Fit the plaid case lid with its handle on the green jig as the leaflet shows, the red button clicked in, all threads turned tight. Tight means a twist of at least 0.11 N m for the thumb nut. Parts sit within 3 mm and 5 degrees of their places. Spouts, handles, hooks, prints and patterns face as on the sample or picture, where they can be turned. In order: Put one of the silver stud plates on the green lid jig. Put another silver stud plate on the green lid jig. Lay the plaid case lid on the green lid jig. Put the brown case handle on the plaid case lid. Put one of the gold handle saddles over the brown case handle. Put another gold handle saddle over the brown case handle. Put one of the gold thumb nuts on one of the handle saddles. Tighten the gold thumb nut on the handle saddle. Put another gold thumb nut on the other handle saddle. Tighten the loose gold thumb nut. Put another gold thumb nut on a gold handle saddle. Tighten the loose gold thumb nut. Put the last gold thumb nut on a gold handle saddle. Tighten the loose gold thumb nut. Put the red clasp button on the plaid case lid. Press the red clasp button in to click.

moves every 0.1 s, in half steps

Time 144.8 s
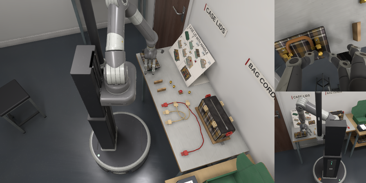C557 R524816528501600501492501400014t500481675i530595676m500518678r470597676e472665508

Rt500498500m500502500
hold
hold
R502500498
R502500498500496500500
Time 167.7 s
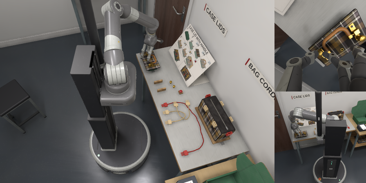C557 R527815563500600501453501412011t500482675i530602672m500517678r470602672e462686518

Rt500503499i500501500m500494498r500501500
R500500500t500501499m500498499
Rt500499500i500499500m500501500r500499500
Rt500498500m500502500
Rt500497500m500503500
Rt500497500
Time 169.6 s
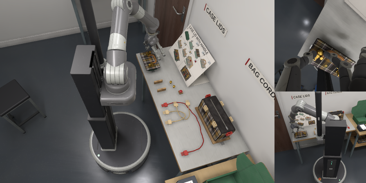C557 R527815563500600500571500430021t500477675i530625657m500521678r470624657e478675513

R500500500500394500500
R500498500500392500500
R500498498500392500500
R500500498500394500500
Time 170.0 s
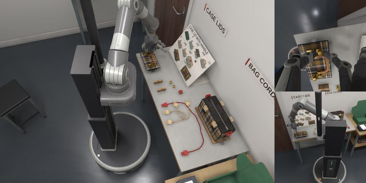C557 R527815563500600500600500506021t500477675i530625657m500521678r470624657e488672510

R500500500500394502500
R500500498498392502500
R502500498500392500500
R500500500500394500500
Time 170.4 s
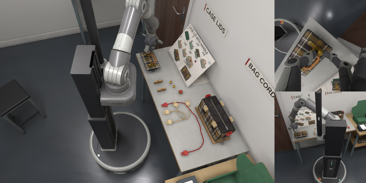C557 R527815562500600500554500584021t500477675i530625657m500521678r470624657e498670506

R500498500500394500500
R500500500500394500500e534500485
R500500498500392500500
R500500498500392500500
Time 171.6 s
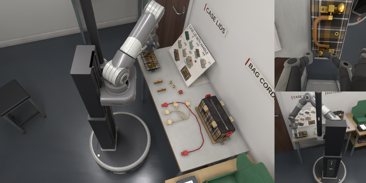C557 R527815563500600500407500463021t500477675i530625657m500521678r470624657e522674495

R498502498500436500500
R500500500500478500500
hold
hold
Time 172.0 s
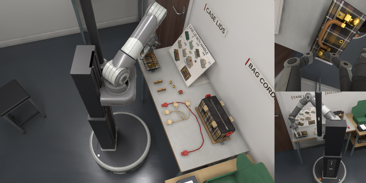C557 R527815563500600500422500438021t500477675i530625657m500521678r470624657e525675494

Rt500502500m500496500
Rt500504500m500495500
Rm500495500
Rt500504501m500499500
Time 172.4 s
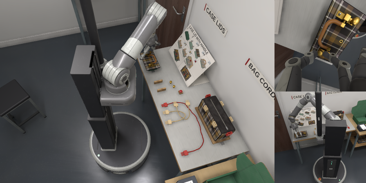C557 R527815563500600500421500439015t500480676i530625657m500518679r470624657e525675494

Rt500504500
Rt500501499i500499501m500494498r500499501
Rt500503498i500495504m500489496r500494505
Rt500504498i500492506m500488496r500493506
Rt500505498i500493506r500492506
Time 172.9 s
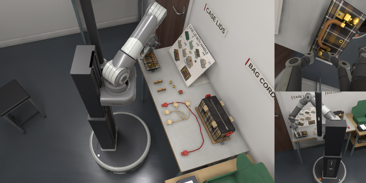C557 R527815562500600500421500439013t500480676i530620661m500516678r470620661e525675494

Ri500492506r500492506
R500500500502504500500i500492506m500491497r500492506
R500500500502542500500i500492506r500492505
R502500500500584500500i500492505r500492505
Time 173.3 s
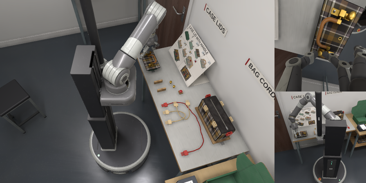C557 R527815562500600501409500458013t500480675i530610669m500516678r470609669e524675494

R500500500500604500500i500492505r500492505e464488521
R500500500500608500500i500495503r500492505
R500500500500608500500i500495503r500492504
R502500500500608500500
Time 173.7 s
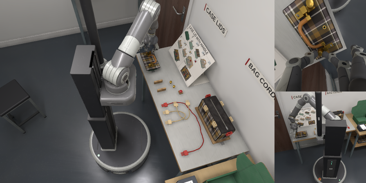C557 R527816563500600500408500539013t500481675i530603673m500516678r470599674e516672498

R502500500500608500500r500495502
R500500500500608500500
R500500498500608500500
R500500498500608500500e458496519
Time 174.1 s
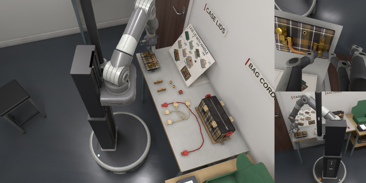C557 R527816563500600500468500595013t500481675i530601674m500516678r470596676e509671501

R500500500500608500500
R500500500500608500500
R500500500500606500500
R500500498500606500500
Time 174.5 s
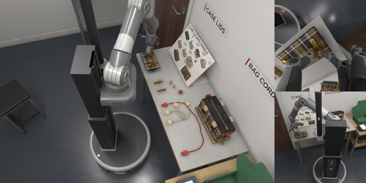C557 R527816563500600500548500588012t500480675i530601674m500516678r470596676e500670505

R498500498500608500500
R498500500500608500500
R500500500500606500500e452510519
R500500500500606500500
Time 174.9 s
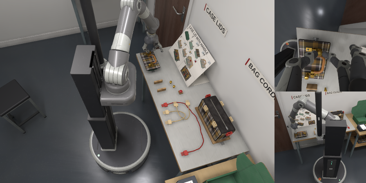C557 R527816562500600500597501522012t500481675i530601674m500516678r470596676e490672509

R498500500500608500500
R498500500500608500500
R500500500500606500500
R498500500500606498500
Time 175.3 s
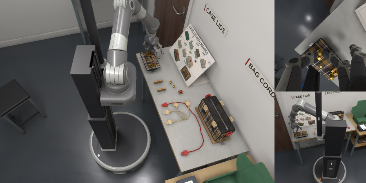C557 R527815563499600500582501443012t500481675i530601674m500516678r470596676e481675513

R498500500500608498500
R498500500500608500500t500503499i500501499m500492497r500502499
R498500500500606500500i500502498r500505498
R500502500500606500500
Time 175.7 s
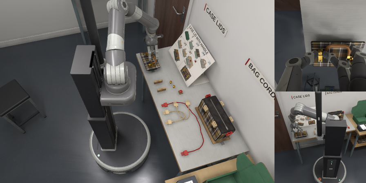C557 R527815563500600500512500401011t500482675i530602673m500516678r470599674e471680516

R500502500500608500500i500501499r500505498
R500502500500604500500r500503498e452536513
R500500500500566498500i500501500
hold
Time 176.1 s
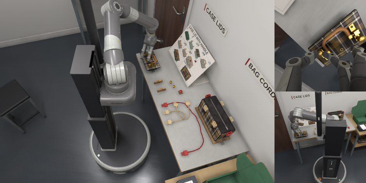C557 R527815562500600500454500411011t500482675i530603672m500516678r470602673e462686518

R502502500500502500500
Rr500501500
Rm500494498
R500500500t500501500m500498499
Rt500499500m500501500r500499500
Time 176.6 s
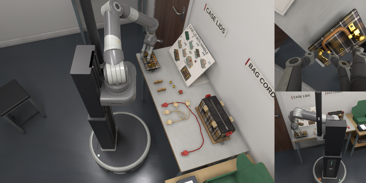C557 R527815562500600500453500412011t500482675i530604672m500516678r470604672e462686518

Rt500498500m500502500
R500500500t500496500m500503500
hold
Rt500499500
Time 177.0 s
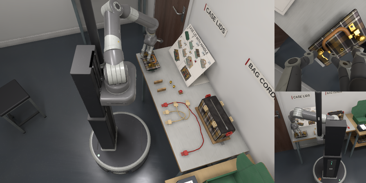C557 R527815563500600500453500412017t500479675i530604672m500519678r470602672e462686518

Ri500501499m500501500r500501499
Rt500500501i500511493m500502500r500511493
Rt500499501i500515490r500516490
R500498500500494500500i500515489m500501500r500516490
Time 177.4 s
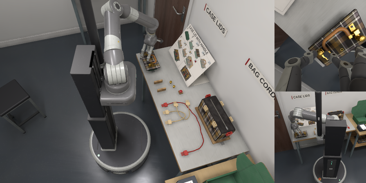C557 R527815563500600500454500411020t500478676i530615665m500521678r470615665e462686518

R500498500500458500500t500499500i500510492r500511492
R500498500500416500500t500499500i500507494r500506495
R502498498500396500500
R502498498500392500500r500502498
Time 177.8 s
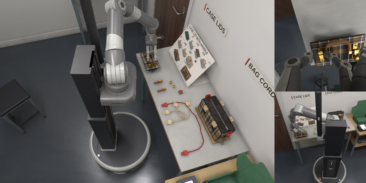C557 R527815563500600500516500401021t500477676i530623658m500521678r470623658e468681516

R500500500500392500500
R500500500500392500500i500501499r500501499
R500498500500392500500
R500498498500394500500
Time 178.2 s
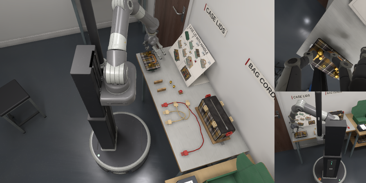C557 R527815563500600500584500446021t500477676i530624657m500521678r470624657e478675513

R500500498500394500500
R500500500498392500500
R500500500498392500500
R500500500500394502500e540492485
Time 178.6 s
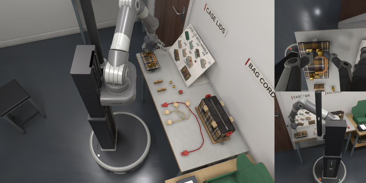C557 R527815563500600500596500527021t500477676i530624657m500521678r470624657e488672510

R500498500500394502500
R500498498500392500500
R500500498500394500500
R500500498500394500500
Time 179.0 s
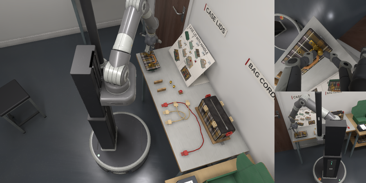C557 R527815563500600500545500589021t500477676i530624657m500521678r470624657e497670506

R500500500500392500500
R500500500500392500500
R500500500498394500500
R500500498498394500500
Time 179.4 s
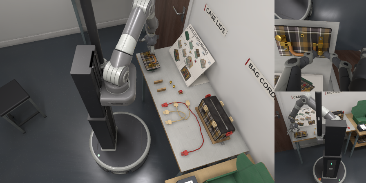C557 R527815563501600500464501593021t500477676i530624657m500521678r470624657e506670502

R500500498500392502500
R502500500500392502500e534504483
R502500500500394500500
R498500500500394500500
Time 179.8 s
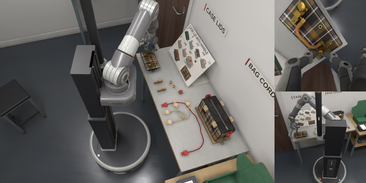C557 R527815563500600500406500535021t500477676i530624657m500521678r470624657e514671499

R500500498500394500500
R502500498500392500500
R500500500500392500500
R498500500500394500500
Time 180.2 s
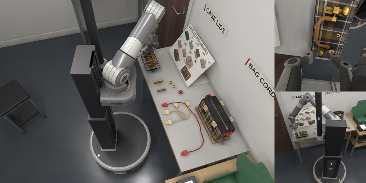C557 R527815563500600500411500454021t500477676i530624657m500521678r470624657e522674495

R500502500500396500500
R500504500500400500500
R500502500500434500500
R500502500500474500500
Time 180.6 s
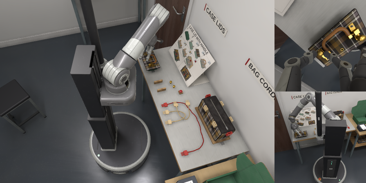C557 R527815563500600500452500413021t500477676i530624657m500521678r470624657e528677492

R498500500
hold
Rt500502500m500497500
Rt500505500m500494500
hold
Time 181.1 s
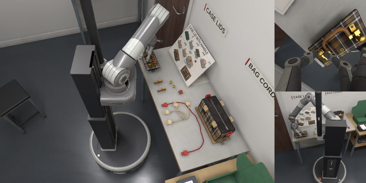C557 R527816563500600500454500411017t500479676i530624657m500519678r470624657e528677492

Rt500505500m500498500
Rt500501500m500497499
Rt500503499i500497503m500492497r500497502
Rt500505498i500493506m500489496r500493506
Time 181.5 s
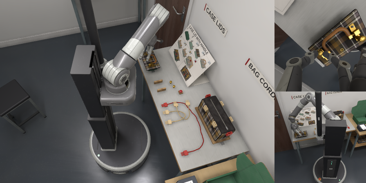C557 R527815563500600500453500411014t500481676i530624657m500518679r470623658e528677492

Ri500493506r500492506
R500500500500504500500t500506497i500492506m500489496r500492506
R500500500500536500500t500506498i500492506r500492506
R500500500500576500500i500492506r500492505
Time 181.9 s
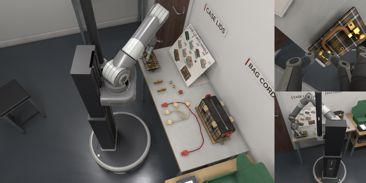C557 R527816563500600500443500418012t500481676i530615665m500517678r470614665e527676493

R500498500500598500500i500492505r500492505
R500500498500604500500i500492505r500492505
R500500500500606500500i500492505r500492505
R500498500500606500500i500492505r500492505
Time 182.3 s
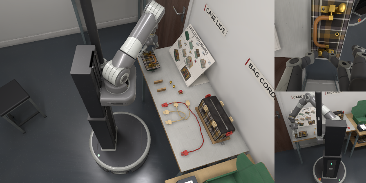C557 R527815563500600500402500482012t500481676i530605672m500516678r470604672e521674496

R500500500500606500500t500505498i500494503m500492497r500491504
R500500498500606500500i500499500r500497501
R500500500500604500500r500502499
R500500500500604500500
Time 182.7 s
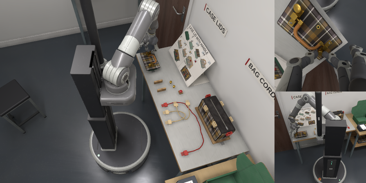C557 R527815563500600500420500560012t500481676i530601674m500516678r470598674e514672499

R500500500500606500500i500502499r500504498
R500500500500606500500
R500500500500604500500
R500500498500604500500
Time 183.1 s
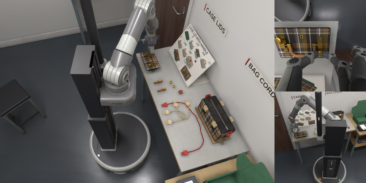C557 R527815563500600500479500598012t500481676i530602673m500516678r470602673e507671502

R500500498500606500500
R500500500500606500500i500501499r500501499
R500500500500604500500
R498500500500604500500
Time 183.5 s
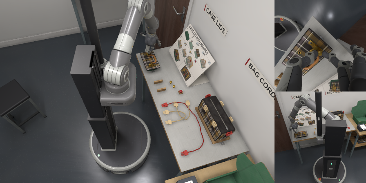C557 R527815563500600500565501576012t500481676i530603672m500516678r470602672e499671506

R498500500500606500500
R500500500500606500500e450506519
R500500500500604500500
R500500500500604498500
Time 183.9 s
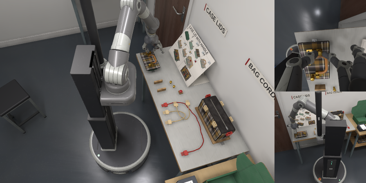C557 R527815563499600500600501504012t500481676i530603672m500516678r470603672e489672510

R500500500500606498500
R500500500500606500500
R500500500500604500500
R498502498500604500500
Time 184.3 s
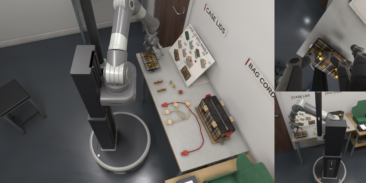C557 R527815563499600500571501430008t500483675i530603672m500515677r470603672e479675513

R498502498500604500500
R498502498500604500500
R498504500500572500500m500495499
R496504500498528500500t500501500m500495499
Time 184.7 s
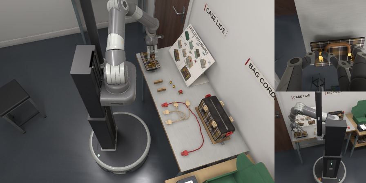C557 R527815562500600501511501401005t500485674i530603672m500513677r470603672e471679515

hold
R496504502500500500500t500501500m500495498
Rt500502500i500498501m500493498r500499501
Ri500496502r500496503
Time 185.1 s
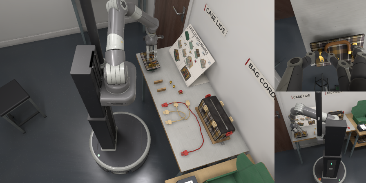C557 R527815562500600500504500400004t500486674i530603672m500513677r470603672e470680516

Rt500501500i500501500m500495499r500500501
Rt500496501i500512493m500501500r500512493
Rt500492501i500516490m500507501r500516490
R496506500t500491501i500516489m500508501r500516489
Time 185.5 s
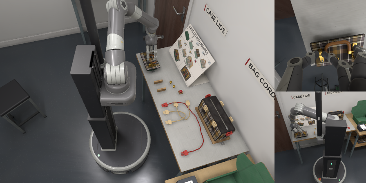C557 R527815563500600500504500400008t500483675i530612667m500514677r470611667e470680516

Ri500513490m500508501r500513489
Ri500508493m500507501
R502500498500498500500m500503500
Rm500499500
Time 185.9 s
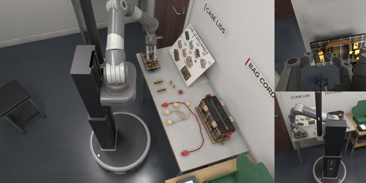C557 R527815563500600500505500400023t500477676i530624658m500523678r470624657e470680516

hold
hold
R500502500500476500500
R500506500500446500500
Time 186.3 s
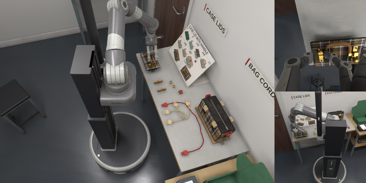C557 R527816563500600500519500402021t500477676i530625657m500521678r470624657e471679516

R500504498500430500500
R500500500500426500500
R500500500500426500500
R500500500500428500500
